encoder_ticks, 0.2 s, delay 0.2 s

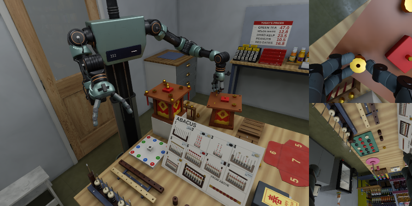R joints 19 0 127 0 -111 -90, 540 -238 398, 56 0 -83, 0 100 0, 126, tips 0 -75 146, 12 74 147, -12 74 147. L joints 0 56 90 56 -91 164, 416 531 215, -1 0 -100, 96 -28 -1, 15, tips 0 15 145, 12 -17 146, -12 -17 146. Torso joints 935. Base. Camera 1142 -350 795, -76 39 -52, 50 86 -8
2261,2053,3488,2052,787,1027,126,0,-75,146,12,74,147,-12,74,147,2052,2688,3070,2686,1014,3911,15,0,15,145,12,-17,146,-12,-17,146,935,0,0,2048

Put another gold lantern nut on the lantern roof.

2262,2054,3487,2053,787,1028,126,0,-75,146,12,74,147,-12,74,147,2048,2679,3075,2663,1017,3920,0,0,6,141,12,-10,143,-12,-10,144,935,0,0,2048
